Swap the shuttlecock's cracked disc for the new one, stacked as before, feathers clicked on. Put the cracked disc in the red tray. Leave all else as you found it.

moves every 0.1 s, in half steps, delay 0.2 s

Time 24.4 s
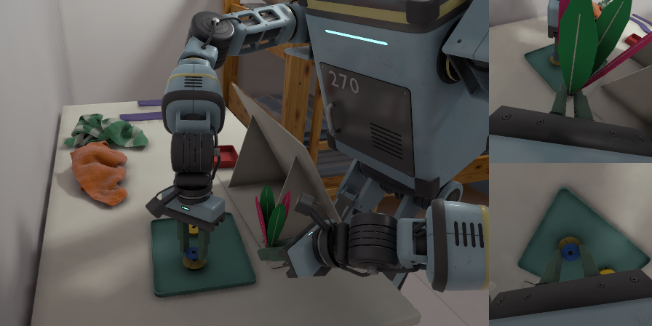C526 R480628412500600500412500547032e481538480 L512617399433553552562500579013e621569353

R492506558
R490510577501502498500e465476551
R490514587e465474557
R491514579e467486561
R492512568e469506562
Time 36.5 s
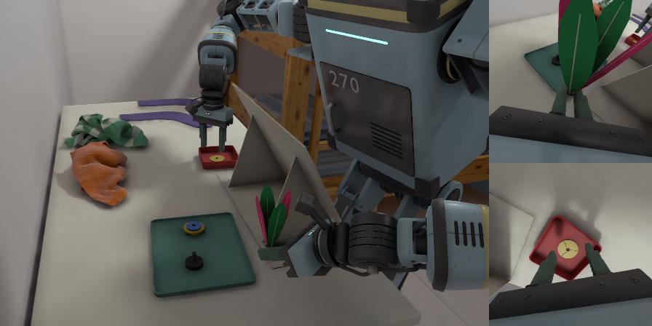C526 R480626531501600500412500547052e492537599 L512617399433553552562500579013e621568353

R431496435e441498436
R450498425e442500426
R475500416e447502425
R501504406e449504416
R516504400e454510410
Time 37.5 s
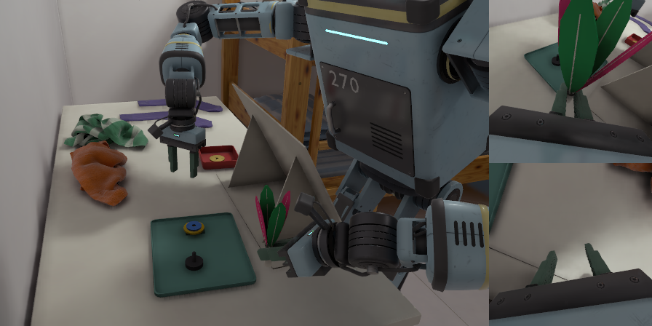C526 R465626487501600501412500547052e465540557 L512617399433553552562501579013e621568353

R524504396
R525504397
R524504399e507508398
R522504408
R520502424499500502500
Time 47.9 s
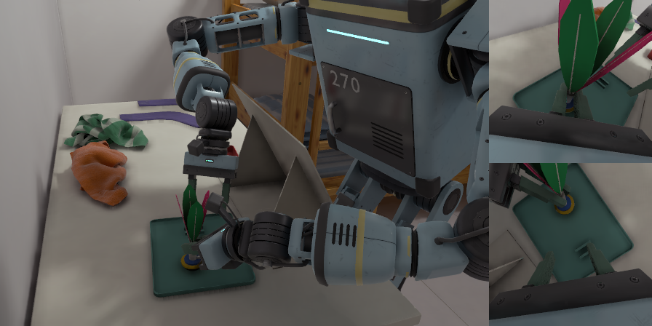C526 R484623438494591460401500514060e463547528 L476625412432550553562501579013e587582365

L503518500
L503504500
L503498500
L503492500
hold
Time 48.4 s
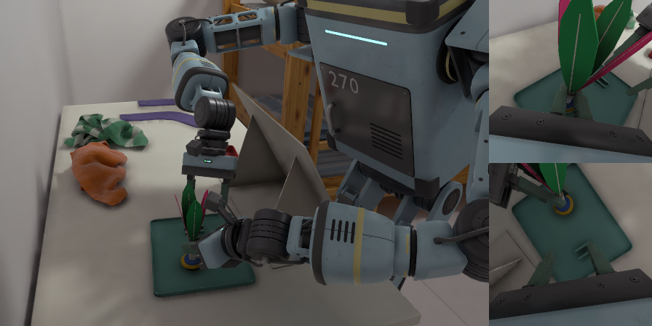C526 R483623437494591460401500514060e463547528 L476625412433552552562501579013e586582365

L500496500
hold
hold
L500504500
L502510501
L502512501
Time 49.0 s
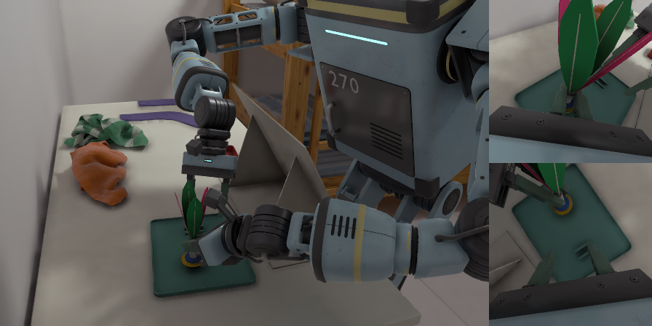C526 R483623437494591460401500514060e463546528 L476624412433553552562501579013e586581364

L500510500500500500521
hold
hold
hold
hold
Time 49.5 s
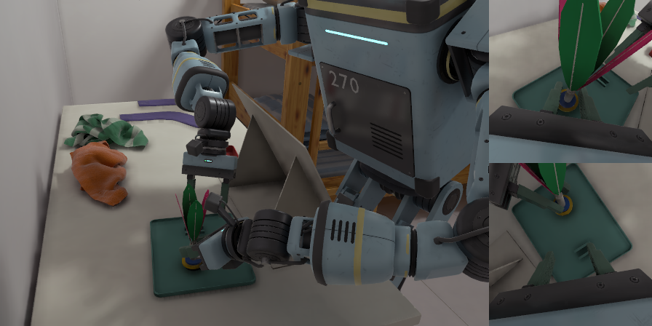C526 R483623437494591460401500514060e463547528 L477626412433553552562501579034e587582365

hold
L507496495
L514488488
L531478476
L543468468
L547462463
L544464464e546470470
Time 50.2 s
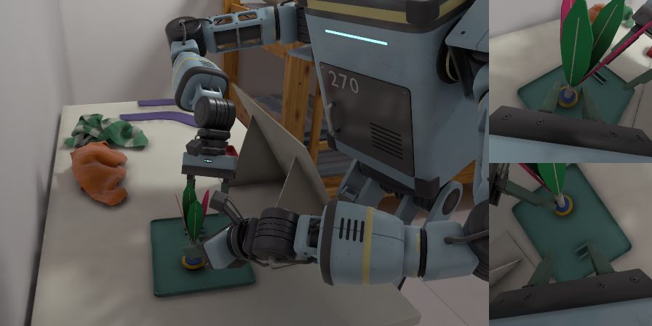C526 R483623437494591460401500514060e463547528 L480623409433553552562501579034e590580362

L535474472
L522484485
L509494495
hold
hold
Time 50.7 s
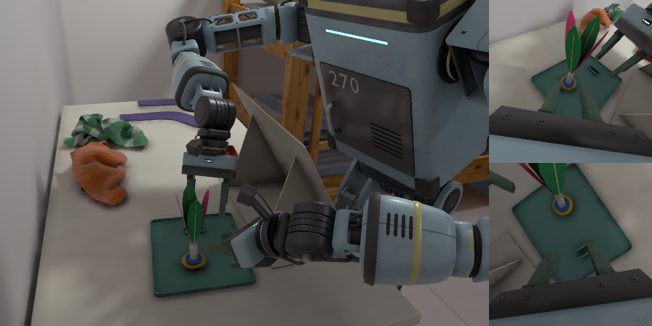C526 R483623437494591460401500514060e463546528 L490615401433553552562501579034e601574356

L500500500
hold
hold
hold
hold
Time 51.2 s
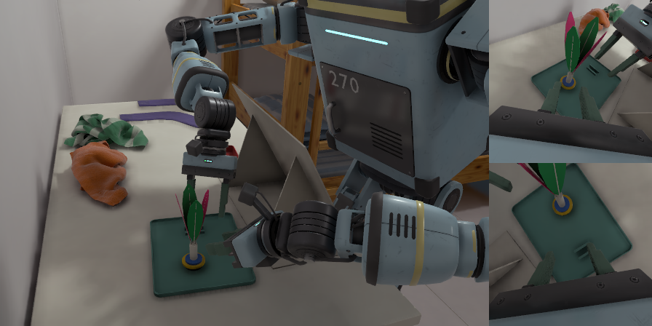C526 R483623437494591460401500514060e463546528 L491614401433553552562501579034e602574355

hold
hold
hold
hold
hold
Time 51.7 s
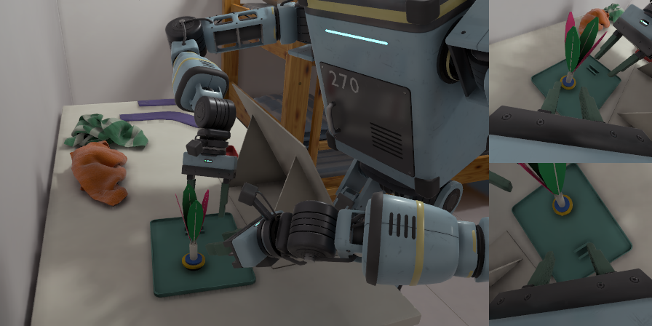C526 R483623437494591460401500514060e463546528 L491614401433553552562501579034e602574355

done
